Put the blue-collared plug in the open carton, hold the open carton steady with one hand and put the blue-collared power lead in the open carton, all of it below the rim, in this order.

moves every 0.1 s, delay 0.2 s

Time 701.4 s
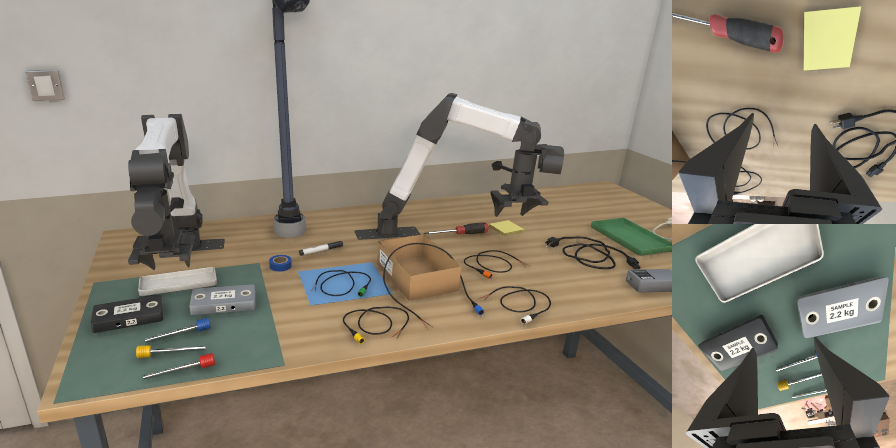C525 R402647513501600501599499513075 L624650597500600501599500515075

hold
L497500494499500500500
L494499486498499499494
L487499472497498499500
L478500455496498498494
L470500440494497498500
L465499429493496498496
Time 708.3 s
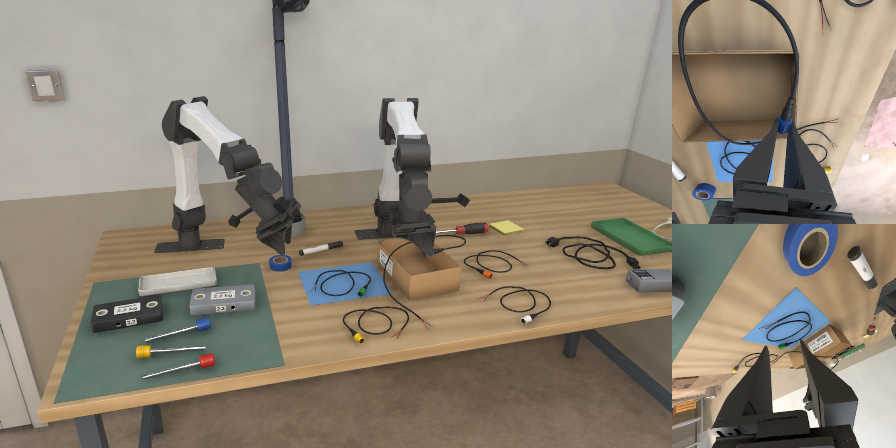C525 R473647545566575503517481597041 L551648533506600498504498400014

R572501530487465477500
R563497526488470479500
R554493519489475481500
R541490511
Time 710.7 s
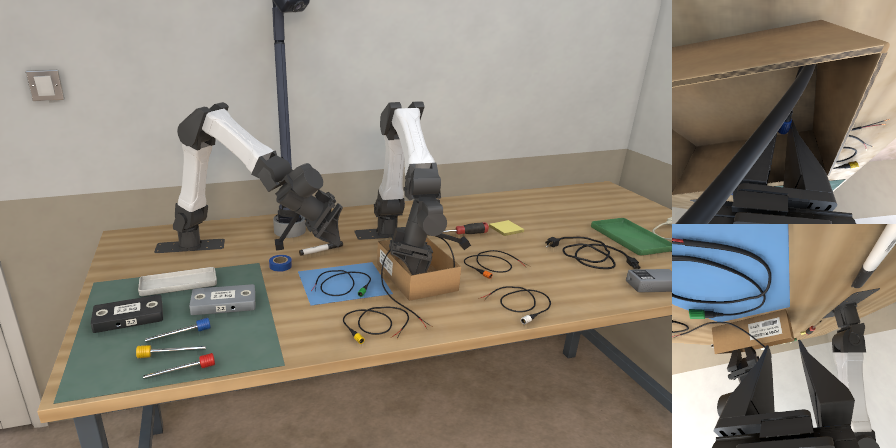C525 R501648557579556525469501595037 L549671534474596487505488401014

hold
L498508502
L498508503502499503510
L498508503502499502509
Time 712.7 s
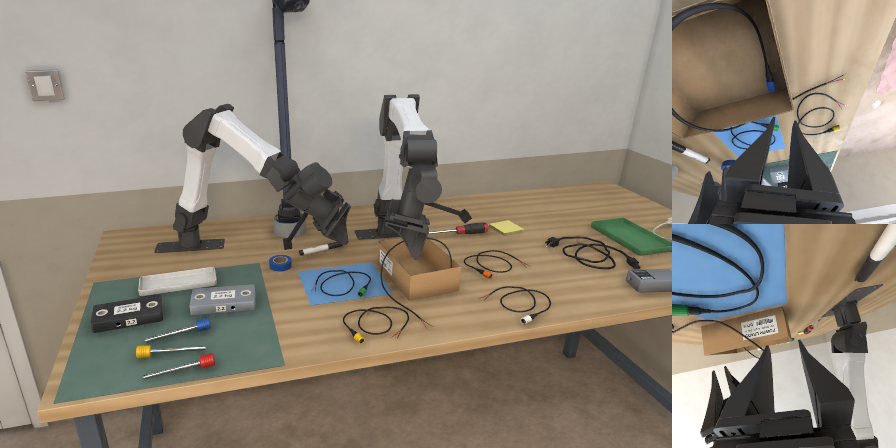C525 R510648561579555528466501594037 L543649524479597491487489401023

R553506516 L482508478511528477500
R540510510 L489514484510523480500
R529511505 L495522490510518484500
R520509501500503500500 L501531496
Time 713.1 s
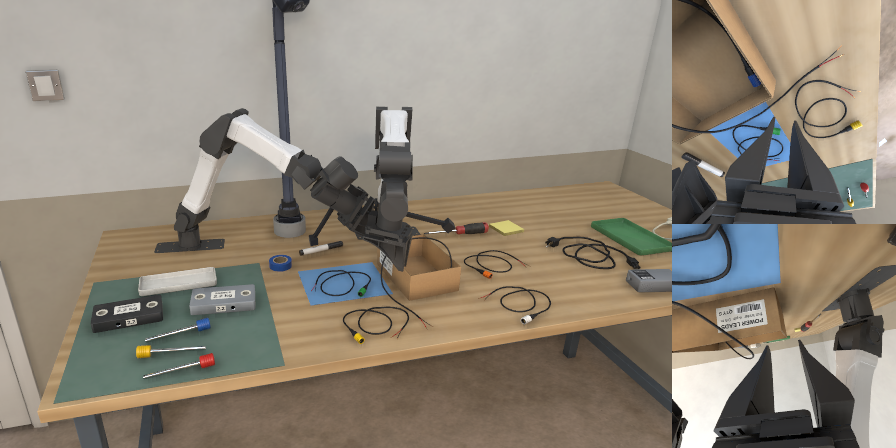C525 R524647567579553529464503593037 L535651517496600503463501407023

L505535500
L506533501
L506530502
hold
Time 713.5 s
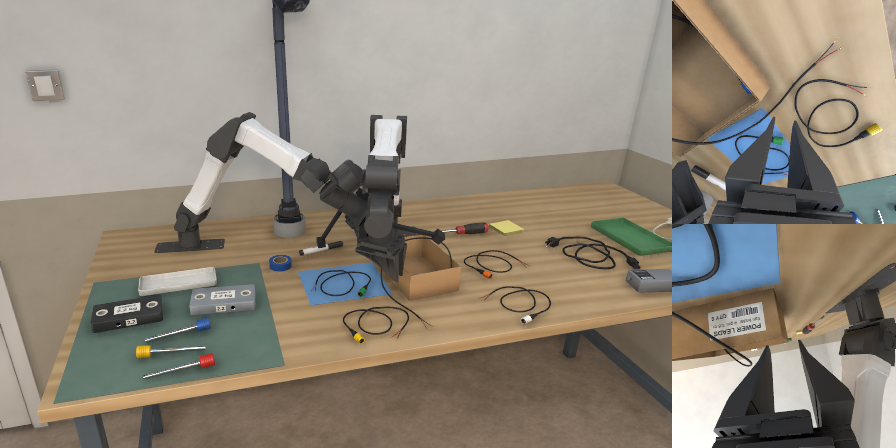C525 R527649568579554528465502594037 L534657516505599509455510411023

hold
L502510496500501499500
hold
hold
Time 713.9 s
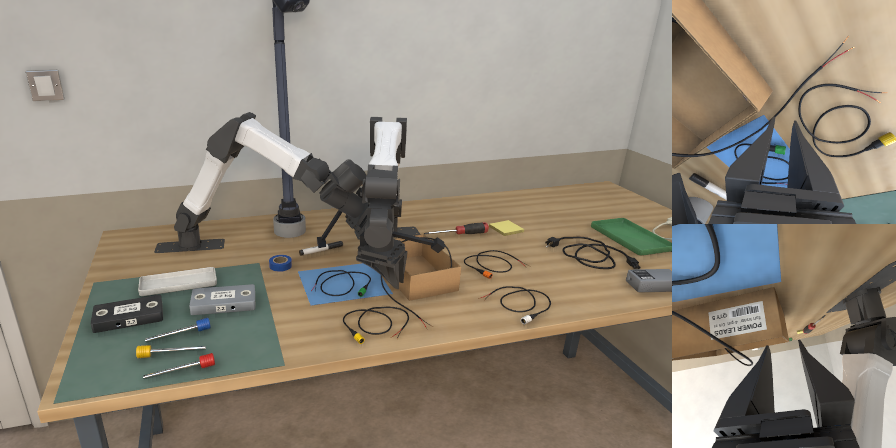C525 R527649568579554528465502594037 L535661516505599509455511411023

L502508500
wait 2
R515503501499501498500 L501515502501503499500
R522505503 L501523503501504499500
R532510506499501497500 L502536506501505499500
R539514510499501496500 L502545508502506499500
R540518511 L503545505
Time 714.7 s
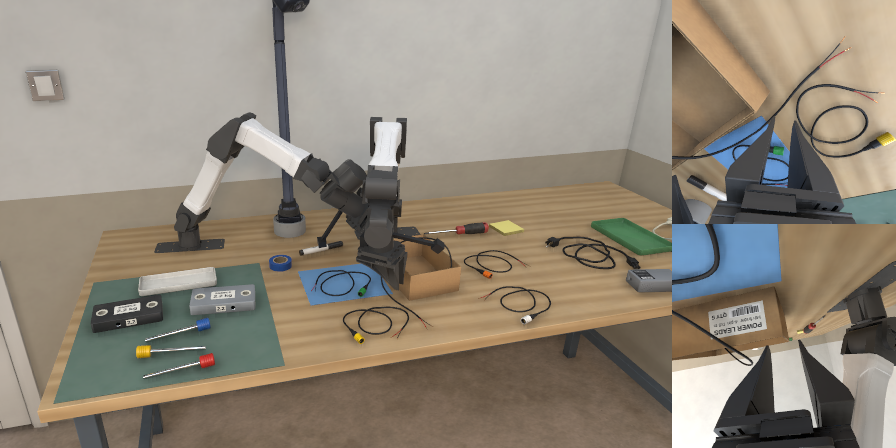C525 R529649568580554528465503594037 L535663517505599509454511412023

R538520511 L503539501
R533518508 L503529497499503500500
R527513505
R520508502 L502516496
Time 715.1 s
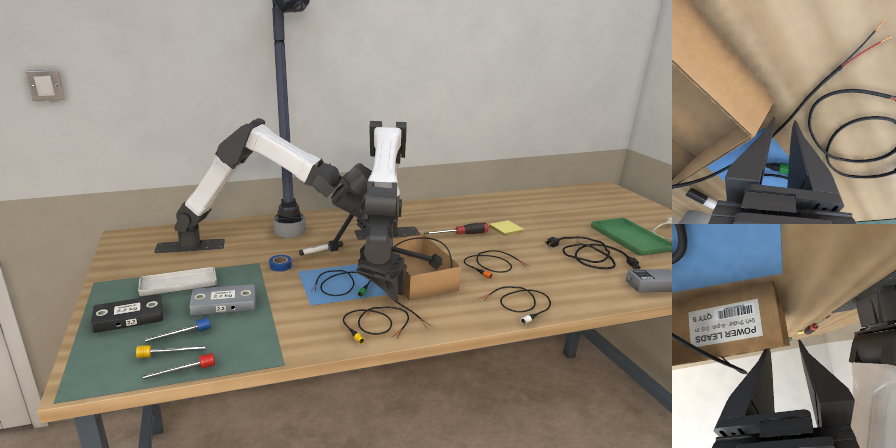C525 R537653571580553528465504594037 L535673520506599512451513414023

hold
hold
R509502499499501498463
hold
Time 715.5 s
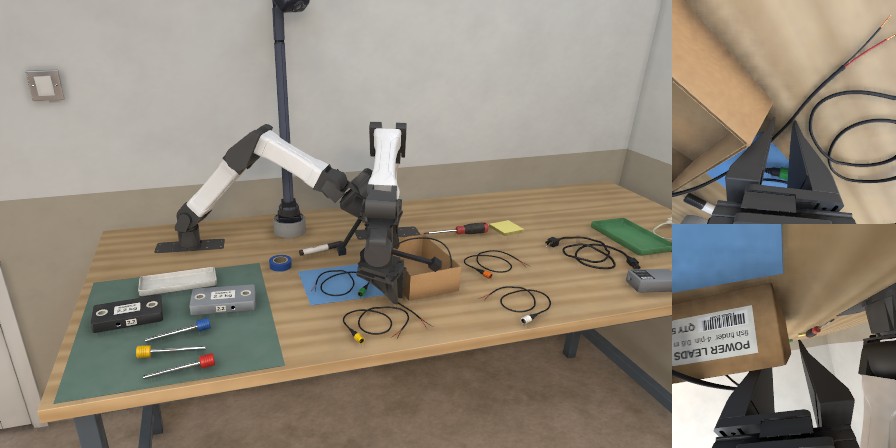C525 R541656572581552528465504594037 L535674520506599511451513414023

hold
hold
L502516496499501499477
hold
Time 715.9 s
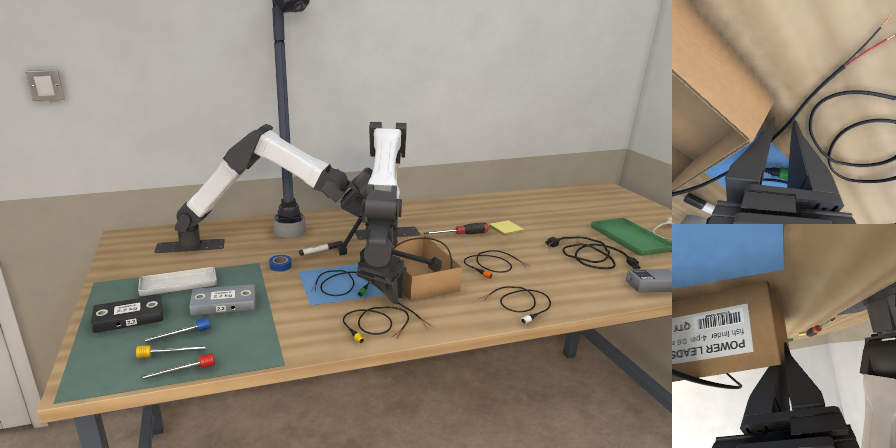C525 R541655572581552527466504594002 L535674520506599511451513414023

L502515500501501499500
hold
hold
hold
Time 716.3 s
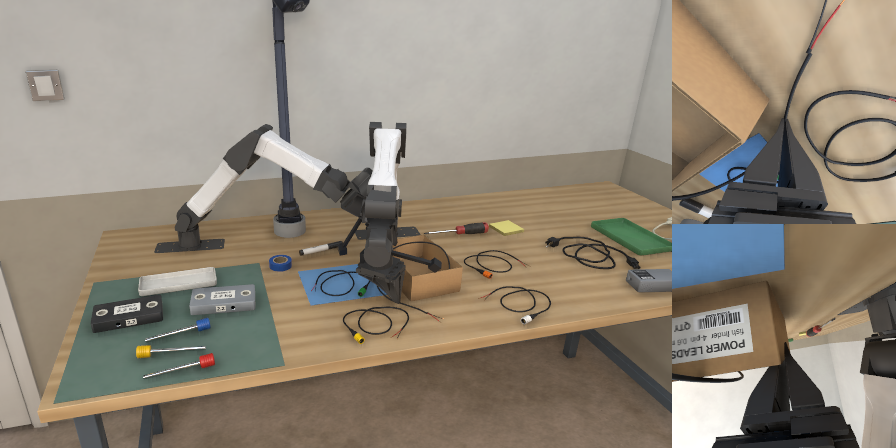C525 R541655572581552527466504594002 L535674518506599509451511414002

hold
hold
hold
hold
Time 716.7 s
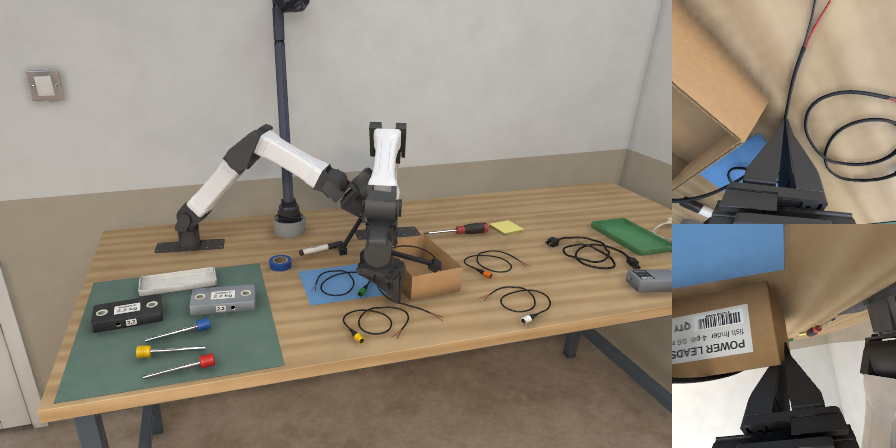C525 R541655572581552527466504594002 L535674518506599509451511414002

hold
hold
hold
hold
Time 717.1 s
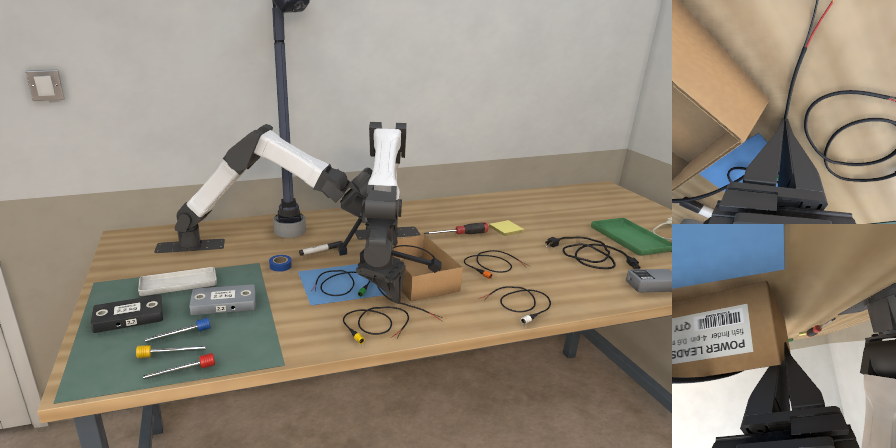C525 R541655572581552527466504594002 L535674518506599509451511414002

hold
hold
hold
hold
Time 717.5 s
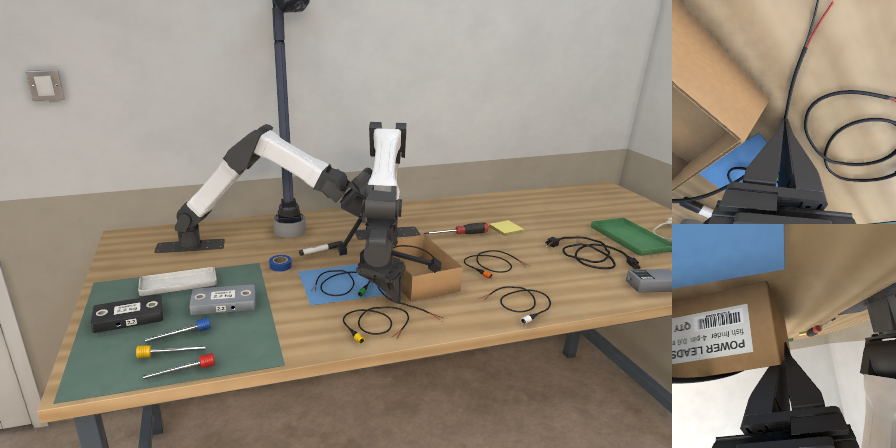C525 R542655572581552527466504594002 L535674518506599509451511414002

hold
L502500499500497500500
L501485497498492500500
L500464497496485501500
L499444497494478502500
L502431499493470503500
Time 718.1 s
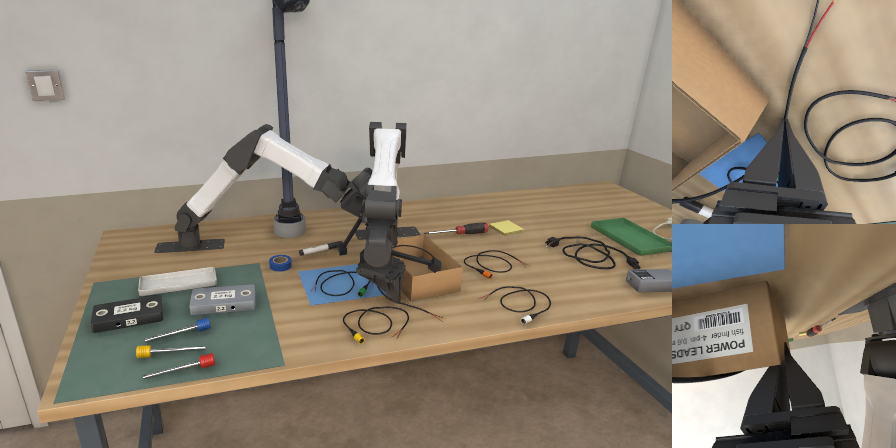C525 R542655572581552527466504594002 L535674519506599510452511413002

L508427506492463503500
L518436520492456504500
L529450533493449504500
L538463542494444504500
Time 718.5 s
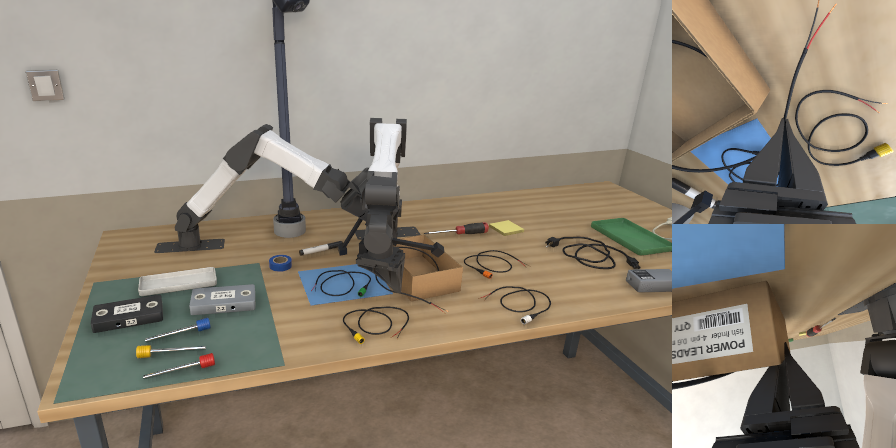C525 R542655572581552527466504594002 L535660516503600504470504405002

L542472545494441504500
L543478547494439504500
L542481545493439504500
L541480540491438504500
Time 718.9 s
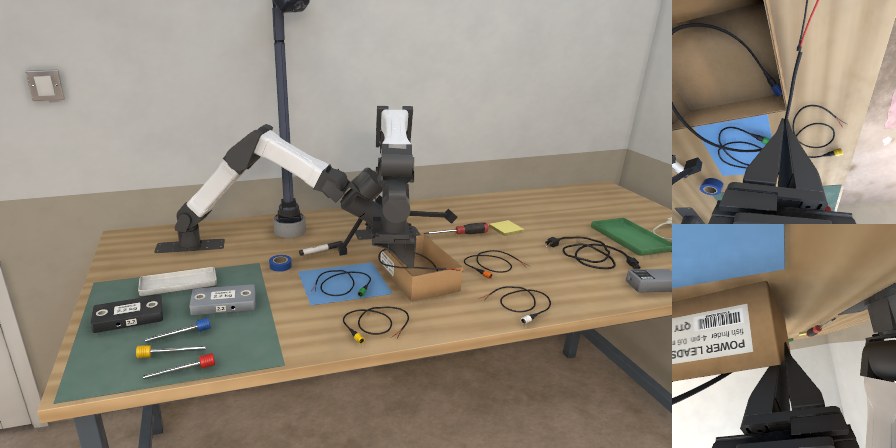C525 R542655572581552527466504594002 L546649524500600498512498401002

L538481535490438504500
L531484529490439506500
L522490522491439508500
L510497515492439510500
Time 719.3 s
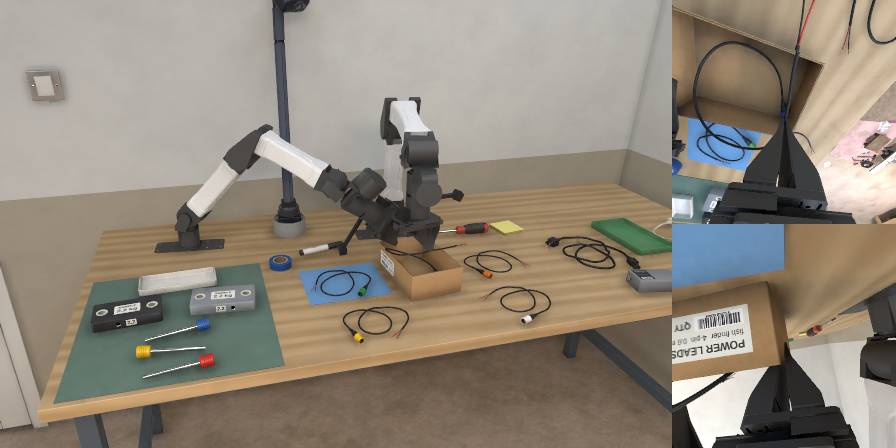C525 R542655572581552527466504594002 L558645535501600492559494420002

L501502508492439512500
L494506503492439514500
L491507500491439515500
L490506498491440515500
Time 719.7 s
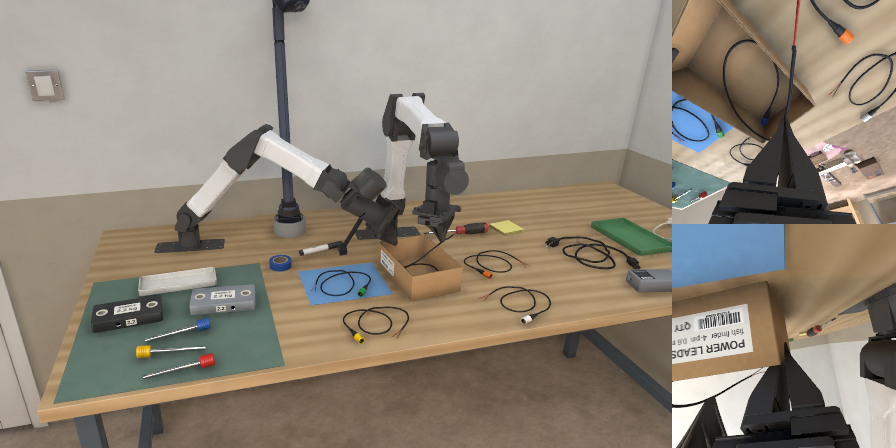C525 R542655572581552527466504594002 L564644540500599487590495458002

L491505497490441514500
L492503495491449513500
L492501494492458510500
L494499494493469508500
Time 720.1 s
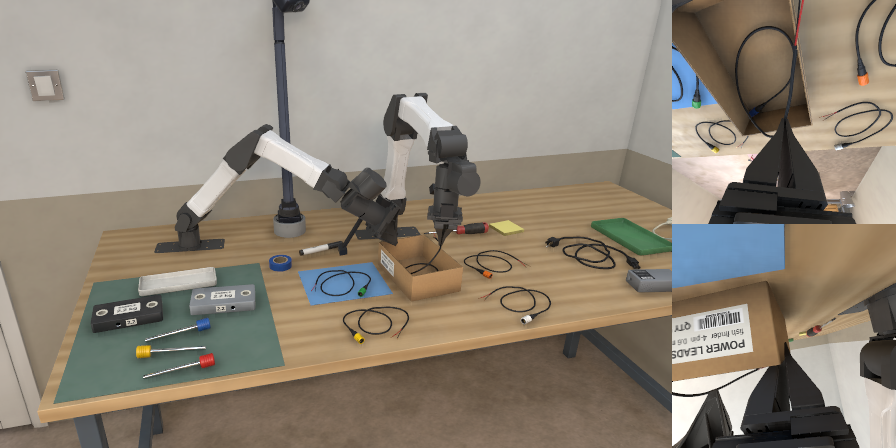C525 R542655572581552527466504594002 L562647541497598482600504504002

hold
L496497495
hold
hold
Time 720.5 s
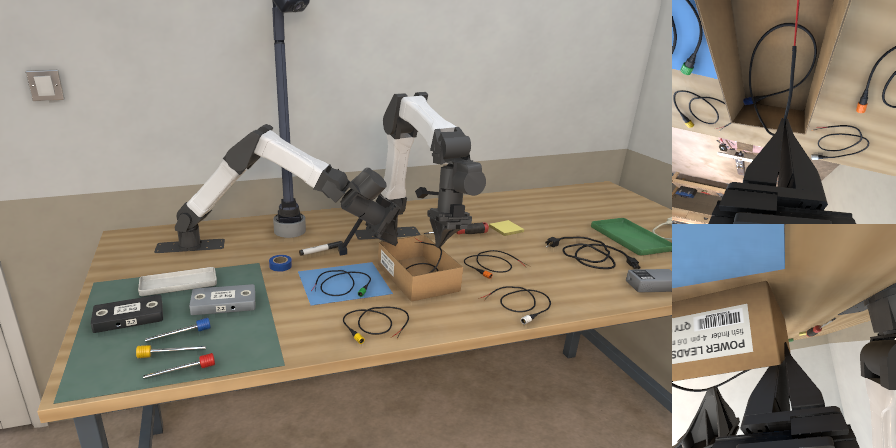C525 R542655572581552527466504594002 L561648540496597478595511531002

hold
hold
hold
hold
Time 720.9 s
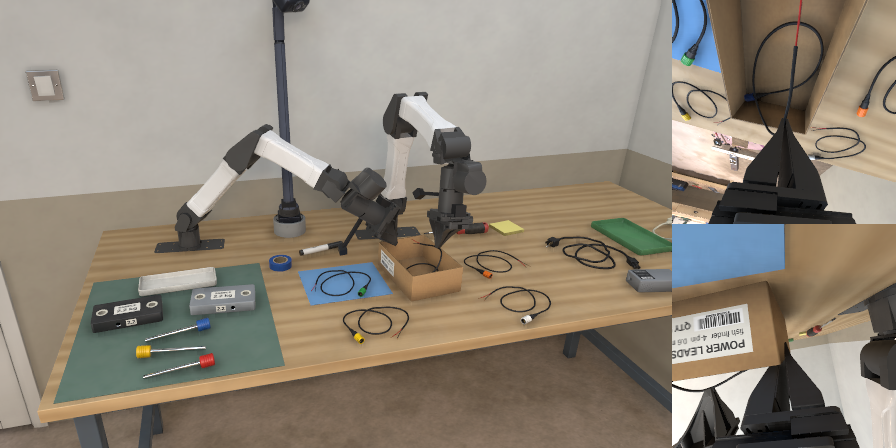C525 R542655572581552527466504594002 L561648539496597477593512534002

L499500501498500499500
L499506501498501497500
L499515502499503494500
L499524503499505491500
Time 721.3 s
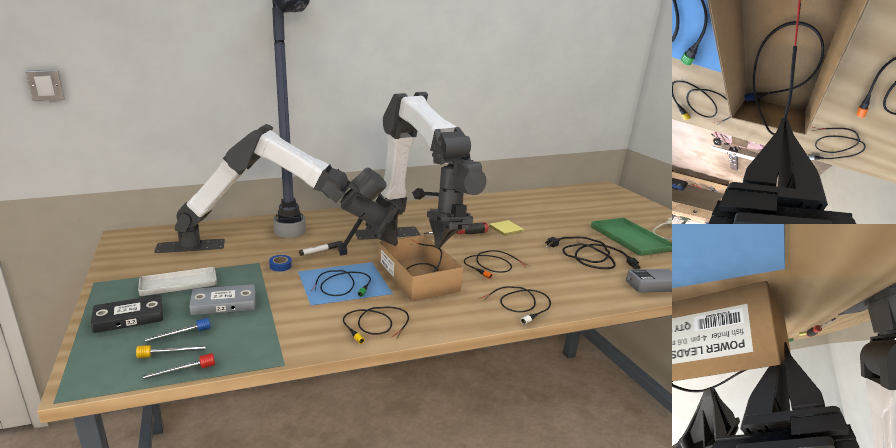C525 R542655572581552527466504594002 L561648539496597477593512534002

L501531503499506489500
L501535501499507486500
L504536499499508484500
L506537497499509483500
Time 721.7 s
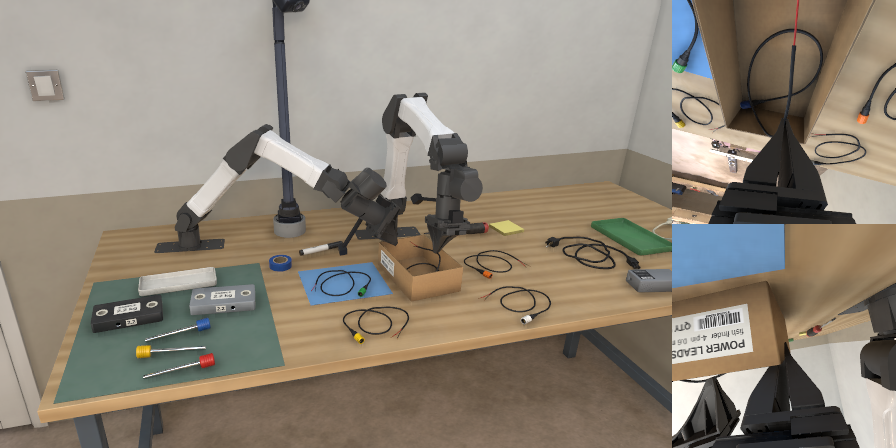C525 R542655572581552527466504594002 L559655541499598479594508532002

L508537496499509482500
L509538496500509483500
L510535497501508484500
L509530497502506487500
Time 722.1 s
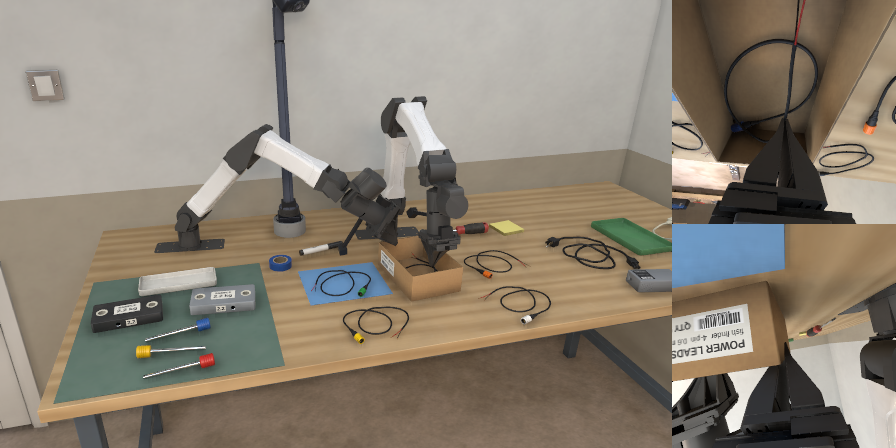C525 R542655572581552527466504594002 L559665543508598481597497525002

L508524497502505490500
hold
L505510498
hold
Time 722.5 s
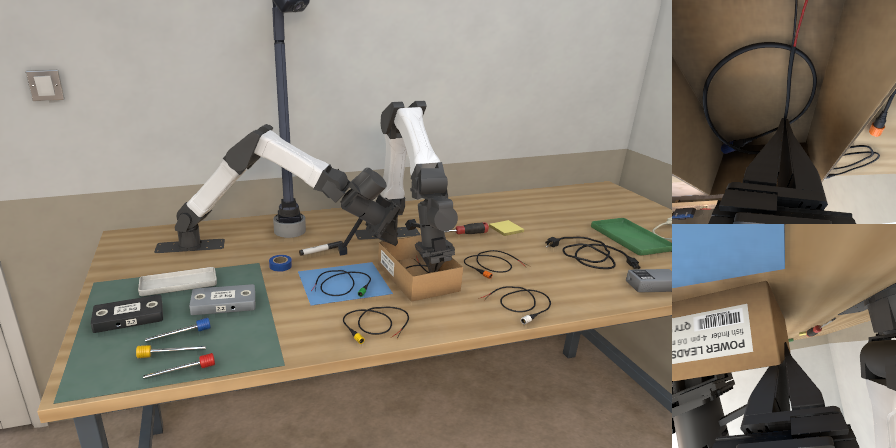C525 R542655572581552527466504594002 L560672542517597482597487520002

hold
hold
L501506502502501498514
hold
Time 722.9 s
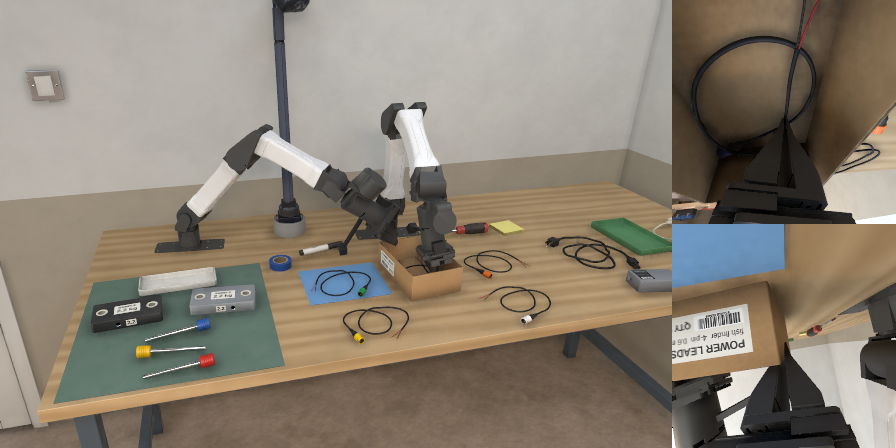C525 R542655572581552527466504594002 L561672542519596480597485520002

L500506502502501499500
hold
hold
hold
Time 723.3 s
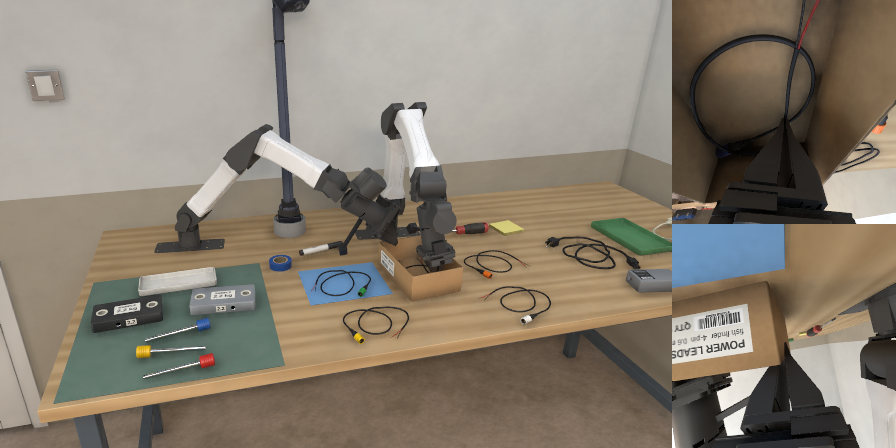C525 R542655572581552527466504594002 L561672542519596480597485520002

L500505502
L500496500500501499500
L501484498499501498500
L501469497498501498500
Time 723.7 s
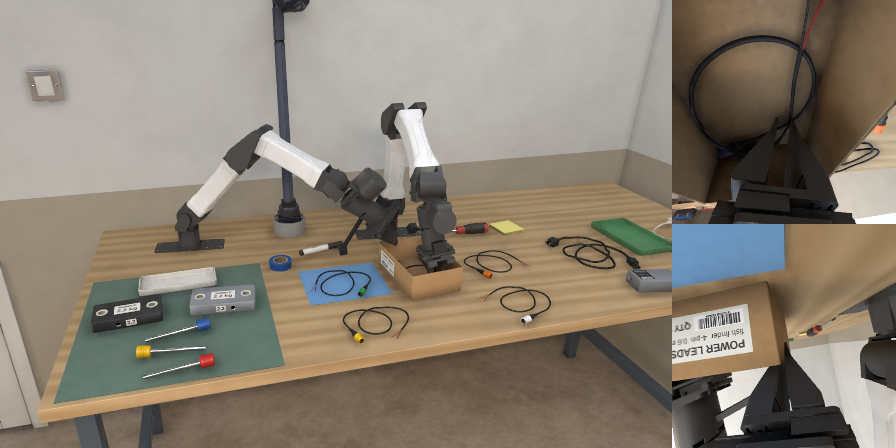C525 R542655572581552527466504594002 L561672542519596480597485520016

L501453497497501498500
L501440496496501499500
R507504500500500499524 L502432498495501500500
L504430505498501503500
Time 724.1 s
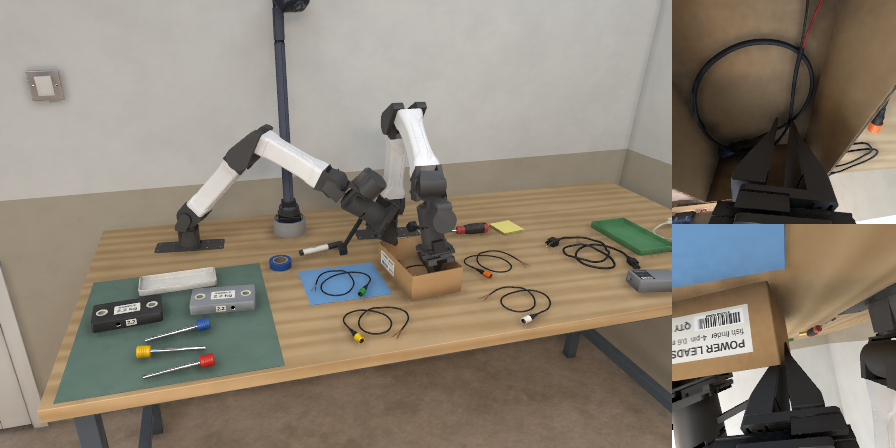C525 R542655572581552527466504594002 L561668542519596481597485519016

R506502500 L507432515502501507500
R503493499 L509436523506501511500
R499481499 L511440528508501514500
R493466497499499498500 L509450529509502515500
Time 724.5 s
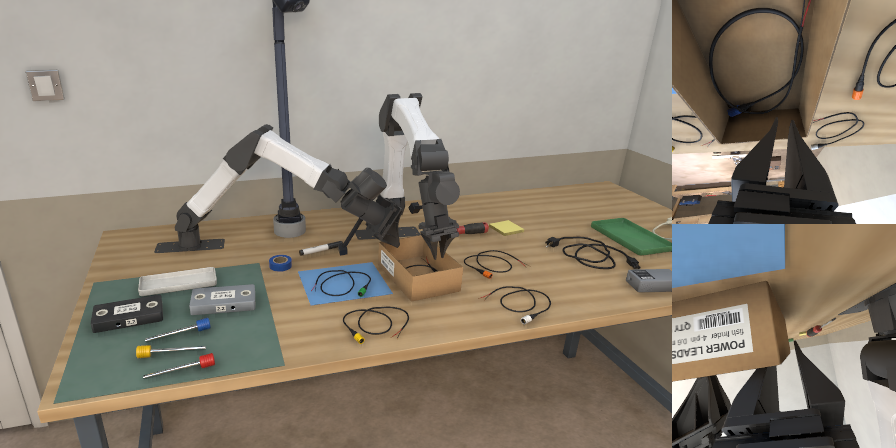C525 R542655572581552527466504594026 L563651539519595476597486520016

R485452495 L504464527510503514500
R470445493
R456440490499498498500 L495494517509503510500
R445437485499498498500
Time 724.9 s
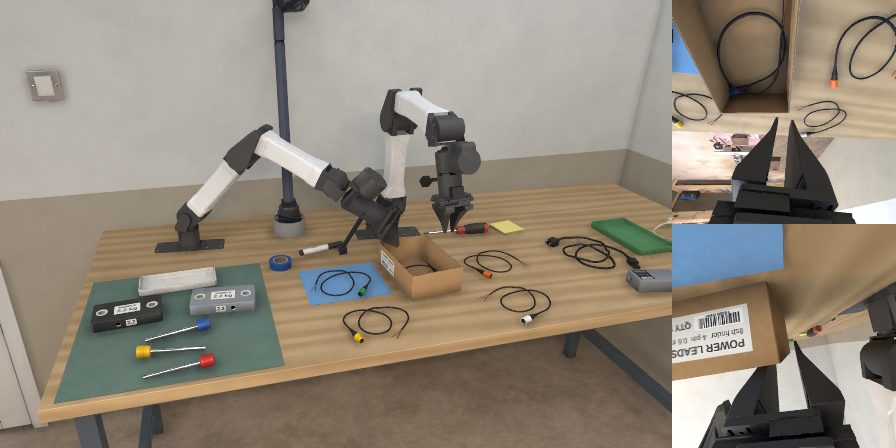C525 R540654571580553527466503594026 L568636544512597477597494522016

R436447482
R440464483
R450479488
R463491496
